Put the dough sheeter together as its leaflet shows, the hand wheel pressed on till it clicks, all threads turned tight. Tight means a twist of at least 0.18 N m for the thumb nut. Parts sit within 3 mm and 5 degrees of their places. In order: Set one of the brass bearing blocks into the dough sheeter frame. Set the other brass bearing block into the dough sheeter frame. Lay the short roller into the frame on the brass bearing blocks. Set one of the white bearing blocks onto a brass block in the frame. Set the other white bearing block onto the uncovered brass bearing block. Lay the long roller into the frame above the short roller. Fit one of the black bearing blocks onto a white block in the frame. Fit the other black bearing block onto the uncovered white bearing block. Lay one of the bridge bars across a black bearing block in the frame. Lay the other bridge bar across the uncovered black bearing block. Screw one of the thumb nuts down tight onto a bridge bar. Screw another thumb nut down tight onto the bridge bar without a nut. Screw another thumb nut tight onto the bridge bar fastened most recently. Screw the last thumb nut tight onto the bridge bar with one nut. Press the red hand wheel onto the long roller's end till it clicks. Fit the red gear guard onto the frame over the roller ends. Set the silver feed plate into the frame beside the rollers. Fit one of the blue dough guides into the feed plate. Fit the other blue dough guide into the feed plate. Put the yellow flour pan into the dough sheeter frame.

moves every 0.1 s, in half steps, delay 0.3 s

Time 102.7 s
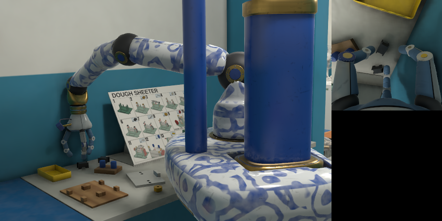C508 R420587588500600499457501590059t500462647i532518647m468519648e473495534

Rm507496499
Rm507496499
Rm505497499
hold
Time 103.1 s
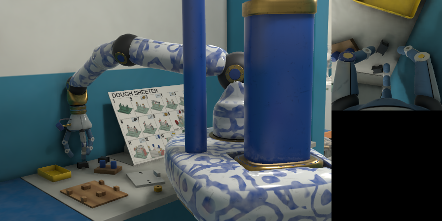C508 R420587588500600499457501590052t500462647i531518648m475514648e473495534

Rm502499500
hold
R500502500
R503516500
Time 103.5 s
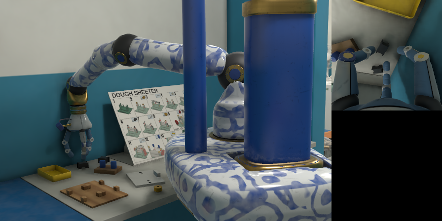C508 R421587588501600499457501590047t500462647i530518648m482511647e473495534

R504532501
R503536500
R500530500
hold
R500506500
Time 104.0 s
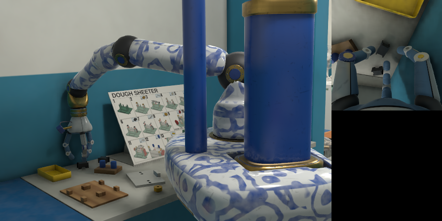C508 R421592588501600499457501590047t500462647i530518648m482511647e473498535

R500500500
hold
Rt500510500i491494498m504497501
Rt500505502i496497501
Rt500505502i496497501m504497500
